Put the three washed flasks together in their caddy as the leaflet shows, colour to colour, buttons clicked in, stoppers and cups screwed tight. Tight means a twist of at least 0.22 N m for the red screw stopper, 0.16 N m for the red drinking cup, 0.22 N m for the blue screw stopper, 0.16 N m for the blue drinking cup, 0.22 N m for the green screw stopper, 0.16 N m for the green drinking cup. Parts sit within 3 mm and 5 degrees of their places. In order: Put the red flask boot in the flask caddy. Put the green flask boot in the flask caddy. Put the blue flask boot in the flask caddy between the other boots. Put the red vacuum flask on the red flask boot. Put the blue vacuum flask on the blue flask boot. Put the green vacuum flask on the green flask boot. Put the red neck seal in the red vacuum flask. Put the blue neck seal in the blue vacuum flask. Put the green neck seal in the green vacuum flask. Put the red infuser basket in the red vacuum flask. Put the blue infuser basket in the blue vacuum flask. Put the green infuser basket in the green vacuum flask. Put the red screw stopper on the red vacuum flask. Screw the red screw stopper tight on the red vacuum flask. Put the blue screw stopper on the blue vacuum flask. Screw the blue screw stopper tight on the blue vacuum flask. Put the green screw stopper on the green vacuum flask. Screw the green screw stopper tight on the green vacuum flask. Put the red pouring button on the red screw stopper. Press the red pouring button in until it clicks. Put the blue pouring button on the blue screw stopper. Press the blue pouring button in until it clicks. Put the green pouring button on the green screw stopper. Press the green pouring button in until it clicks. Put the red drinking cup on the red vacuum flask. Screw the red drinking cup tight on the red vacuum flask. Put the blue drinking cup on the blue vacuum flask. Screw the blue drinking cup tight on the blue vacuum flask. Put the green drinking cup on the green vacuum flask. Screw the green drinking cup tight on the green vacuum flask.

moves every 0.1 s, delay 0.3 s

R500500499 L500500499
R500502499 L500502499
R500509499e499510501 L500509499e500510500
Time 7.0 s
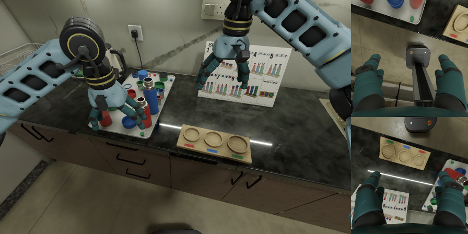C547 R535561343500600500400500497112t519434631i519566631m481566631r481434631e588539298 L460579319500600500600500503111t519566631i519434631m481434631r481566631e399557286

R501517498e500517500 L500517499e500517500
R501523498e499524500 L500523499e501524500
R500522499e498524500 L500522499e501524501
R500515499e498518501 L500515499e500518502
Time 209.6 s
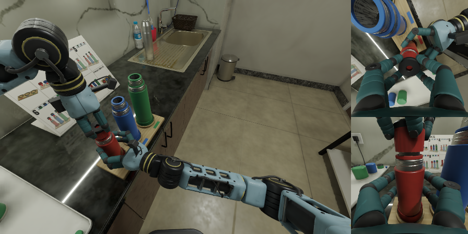C547 R447602313408500540540500592049t519468630i519533631m481533631r481468631e572609275 L446579313500600500532500405024t519520631i519480630m481480630r481520630e386549273

L500501499500564500500i501522491m501521492r501479491
L500501499500552500500i501522491m501521492r501479491
L501501500500535501500i501522492m501521492r501479492
L501501499500519501500i501522492m501521492r501479492
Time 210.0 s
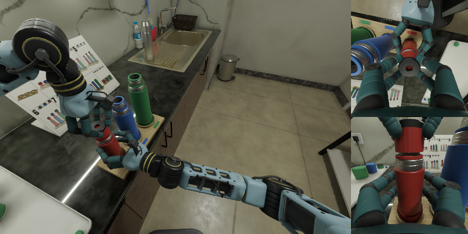C547 R447601313408500540540500592049t519468630i519533631m481533631r481468631e572609275 L446578313500600500450500413024t519520631i519480630m481479630r481520630e386549273

Li501522492m501521492r501479492
Li501522492m501521492r501479492
Li501522491m501521492r501479492
Li501522491m501521492r501479492
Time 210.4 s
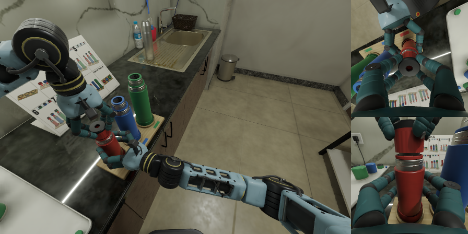C547 R447601313408500540540500592049t519468630i519533631m481533631r481468631e572609275 L446579313500600500425500433024t519520631i519479630m481479630r481520630e387550273

Lt500493498i501511497m501511497r501489497
Lt500499500i500500501m500500501r500500499
L500500499500487500500t500502500i500498500m500498500r500502500
L500500499500464500500t500504500i500496500m500496500r500504500
L501500500500444500500t500507500i500494499m500494499r500506500e498492497
L501499500500434500500t500507500i500494500m500494500r500507501
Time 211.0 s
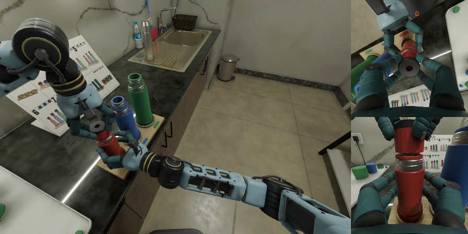C547 R447601313408500540540500592049t519468630i519533631m481533631r481468631e572609275 L446578313500600500432500427028t519521631i519477631m481477631r481522630e387550273

L501498499500432500500i500495500m500497500r500505501e499489497
L501499498500431500500t500502500i500498500
L501499499500431500500
L501499499501431500500i500501500
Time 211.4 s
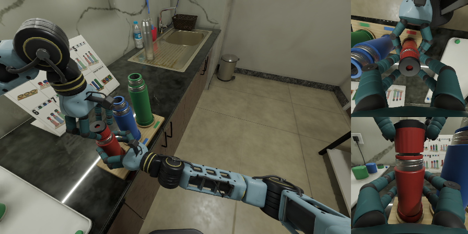C547 R447601313408500539539500592049t519468630i519533631m481533631r481468631e572609275 L446578313500600500494500400040t519528631i519472631m481471631r481527631e386547272

L501499499501431500500
L501499499501431500500e499496498
L501500499500431500500
L501500499500431500500
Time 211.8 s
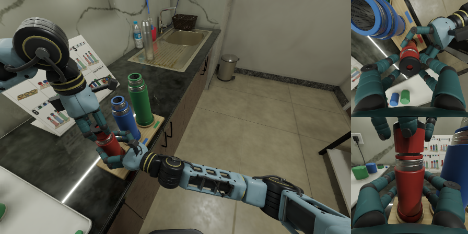C547 R447601313408500539539500592049t519468630i519533631m481533631r481468631e572609275 L446578313500600500572500431041t519529631i519471631m481472631r481528631e386546272

L502499499500432500500e500494499
L502499499500432500500
L501499498500431500500
L501500498500431500500
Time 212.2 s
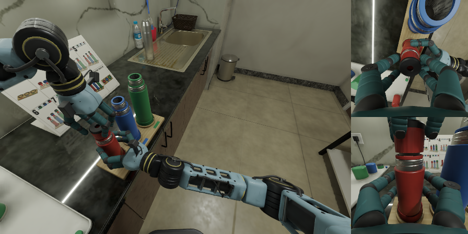C547 R447601313408500539539500592049t519468630i519533631m481533631r481468631e572609275 L446579313500600500599500510040t519529631i519472631m481472631r481528631e386544271

L501499499500431500500
L501499499500431501500e501495500
L501499499500431501500
L501500499500431500500
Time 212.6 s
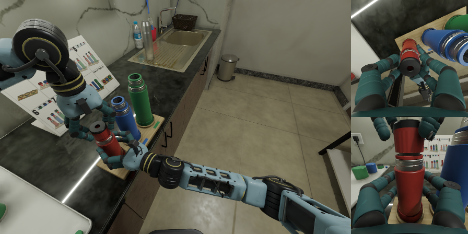C547 R447602313408500539539500592049t519468630i519533631m481533631r481468631e572609275 L446579313500600500548500588040t519529631i519472631m481472631r481528631e386543271

L501500499500432500500
L501499499500432500500e500496499
L501499499500431500500
L501499499500431500500
